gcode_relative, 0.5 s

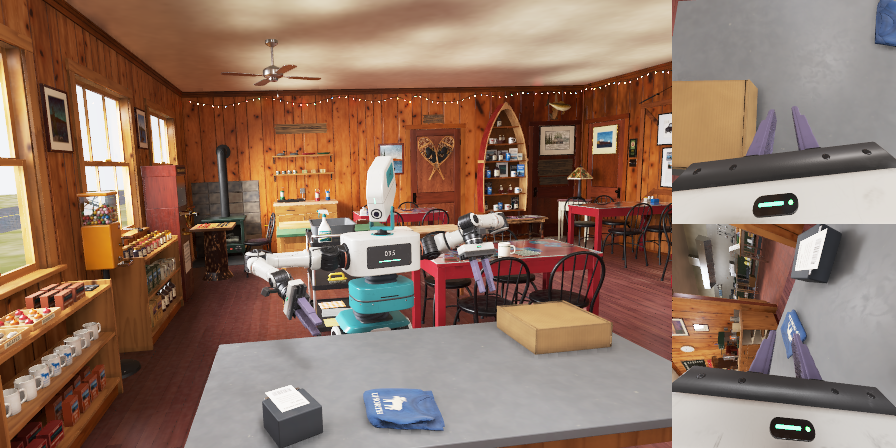R 565 -431 180, 88 27 -40, -38 -12 -92, 30. L 510 220 211, 47 0 -88, -1 -100 0, 30. Base. Camera 1840 -729 672, -95 28 -13, 29 96 -4

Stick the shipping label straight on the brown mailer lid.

T1 G91 G1 X21.0 Y-95.9 Z-16.5 A0.7 B-1.7 C-2.1 S30.0
